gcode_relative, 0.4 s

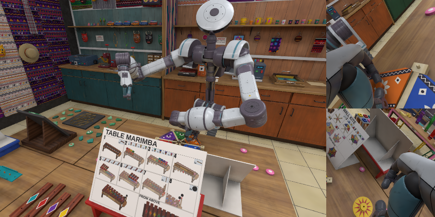R 663 -200 1157, 0 0 -100, 64 77 0, 16, tips 24 33 133, 26 83 135, 9 54 93. L 347 98 819, -10 7 -99, 97 -23 -11, 2, tips 24 -41 133, 27 -71 135, 9 -55 79. Base. Camera 1234 590 1536, -68 -60 -43, -66 75 1

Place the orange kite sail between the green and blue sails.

T1 G91 G1 X0.0 Y0.0 Z0.0 A0.0 B0.0 C0.0 S16.5
T2 G91 G1 X0.9 Y-1.3 Z-6.8 A-2.3 B-2.9 C0.1 S0.0
